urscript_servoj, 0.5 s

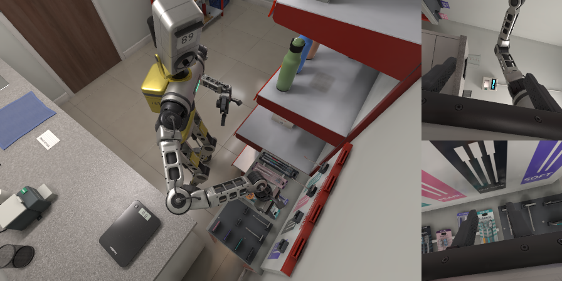R joints 61 68 -70 101 48 -67 -116, 528 -405 943, 52 -24 -82, -42 -91 -1, 46. L joints -26 27 -16 130 -70 55 3, 224 12 989, 9 -99 12, -1 12 99, 110. Torso joints 445. Base. Camera 346 -629 1843, -15 49 -86, 97 22 -5
servoj([1.0666, 1.1858, -1.2214, 1.7664, 0.8295, -1.1780, -2.0174]) # right
rq_move(148) # right
servoj([-0.4471, 0.4779, -0.2856, 2.2755, -1.2163, 0.9620, 0.0516]) # left
rq_move(0) # left
set_torso([0.445])
set_base([0.000, 0.000, 0.0000])

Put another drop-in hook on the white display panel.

servoj([0.8735, 1.1651, -1.2894, 1.6336, 0.6453, -0.9111, -1.9098]) # right
servoj([-0.4477, 0.4775, -0.2852, 2.2752, -1.2156, 0.9624, 0.0508]) # left
set_base([0.000, 0.000, 0.0002])
